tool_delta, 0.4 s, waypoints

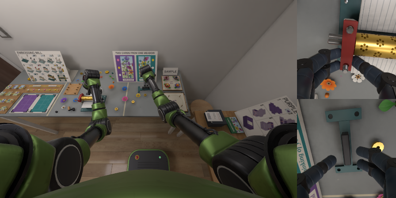R -23 716 624, 0 100 0, 5 0 -100, 32, tips 0 -25 145, 12 24 147, -12 24 146. L -433 687 483, 2 100 2, -100 2 -1, 12, tips 0 15 145, 12 -15 147, -12 -15 147. Base. Head 0 57. Camera 800, 0 84 54, 100 0 0

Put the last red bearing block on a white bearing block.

R497501514t500499500i500501500m500500500 L501500501500500500501t500502500i500499500m500499500 B500500500
